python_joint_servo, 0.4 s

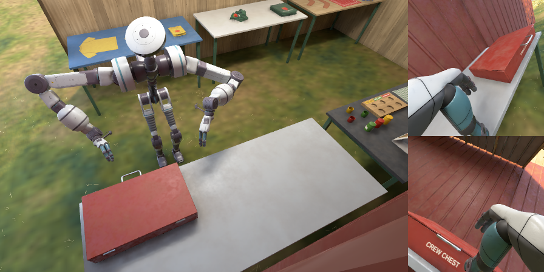R joints 46 103 -82 130 -88 -63 156, 482 -439 169, 83 18 -52, 51 12 85, 83, tips 21 7 153, 30 110 154, 5 110 154. L joints 56 63 -37 134 52 -60 27, 595 182 192, 16 -11 -98, -82 53 -19, 96, tips 21 0 154, 30 -116 155, 6 -116 155. Torso joints 470. Base. Camera 1424 -182 1369, -57 25 -78, 40 92 0
right.servo_j([0.808, 1.791, -1.425, 2.272, -1.543, -1.108, 2.720])
right.gripper.move(0.083)
right.move_thumb(0.021, 0.007, 0.153)
right.move_index(0.030, 0.110, 0.154)
right.move_middle(0.005, 0.110, 0.154)
left.servo_j([0.982, 1.102, -0.647, 2.338, 0.900, -1.053, 0.478])
left.gripper.move(0.096)
left.move_thumb(0.021, 0.000, 0.154)
left.move_index(0.030, -0.116, 0.155)
left.move_middle(0.006, -0.116, 0.155)
torso.move(0.470)
base.move(0.000, 0.000, 0.000)

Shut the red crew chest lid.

right.servo_j([0.798, 1.836, -1.420, 2.242, -1.612, -1.083, 2.824])
right.gripper.move(0.093)
right.move_thumb(0.021, 0.000, 0.153)
right.move_index(0.030, 0.116, 0.154)
right.move_middle(0.005, 0.116, 0.154)
left.servo_j([0.982, 1.102, -0.647, 2.339, 0.899, -1.053, 0.479])
left.gripper.move(0.111)
left.move_thumb(0.021, 0.009, 0.153)
left.move_index(0.030, -0.124, 0.155)
left.move_middle(0.006, -0.125, 0.154)
